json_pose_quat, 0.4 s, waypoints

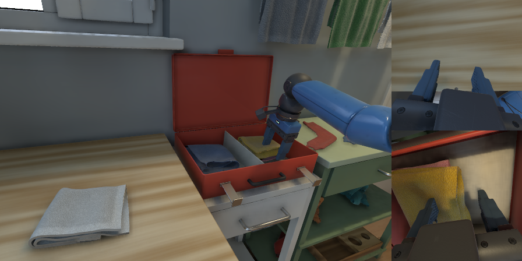R 574 -573 758, 16 -8 -98, -85 49 -18, 68. L 498 197 880, 56 -16 -81, -62 -73 -29, 55. Base. Camera 365 111 1103, 57 -71 -41, -76 -64 5
{"right": {"position": [0.574, -0.573, 0.758], "rotation": [0.047, -0.499, 0.862, -0.076], "gripper": 0.068}, "left": {"position": [0.498, 0.197, 0.880], "rotation": [0.036, -0.877, 0.368, -0.306], "gripper": 0.055}, "base": [0.000, 0.000, 0.000]}

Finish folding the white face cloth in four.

{"right": {"position": [0.560, -0.536, 0.833], "rotation": [0.034, -0.650, 0.746, -0.139], "gripper": 0.065}}
